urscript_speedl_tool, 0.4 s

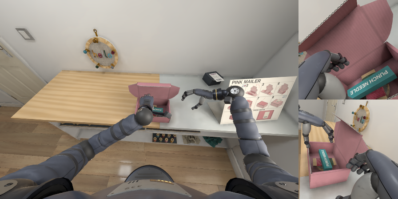R 240 481 374, -50 86 -11, -69 -33 64, 64, tips 15 7 124, 21 86 125, 4 86 125, -13 86 122, -27 88 109. L 6 508 370, 3 95 33, -6 33 -94, 84, tips 14 3 125, 21 -97 126, 4 -97 126, -13 -97 122, -27 -97 106. Base. Head 0 50. Camera 632, 0 77 64, 100 0 0

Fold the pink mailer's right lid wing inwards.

speedl(in_tool([-0.033, -0.013, -0.047, -0.39, 0.23, 0.54]), a=5) # right
rq_move(86) # right
set_thumb([0.000, 0.000, 0.000]) # right
set_index([0.000, 0.000, 0.000]) # right
set_middle([0.000, 0.000, 0.000]) # right
set_ring([0.000, 0.000, 0.000]) # right
set_little([0.000, 0.000, 0.000]) # right
speedl(in_tool([0.000, 0.000, 0.000, 0.00, 0.00, 0.00]), a=5) # left
rq_move(31) # left
set_thumb([0.000, 0.000, 0.000]) # left
set_index([0.000, 0.000, 0.000]) # left
set_middle([0.000, 0.000, 0.000]) # left
set_ring([0.000, 0.000, 0.000]) # left
set_little([0.000, 0.000, 0.000]) # left
set_base([0.000, 0.000, 0.000])
set_head([0.00, 0.00])
